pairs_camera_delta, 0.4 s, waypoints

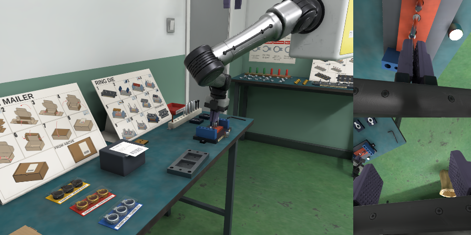R 318 -634 1571, 0 95 31, 73 -21 65, 94. L 169 4 1249, -12 92 37, 86 28 -43, 5. Base. Camera 1271, 0 -95 -31

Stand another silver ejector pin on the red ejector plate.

R: position x=+0 y=+0 z=+0 | L: position x=+0 y=+11 z=+3 grip=-5 | base forward=+0 left=+0 turn_left=+0.0
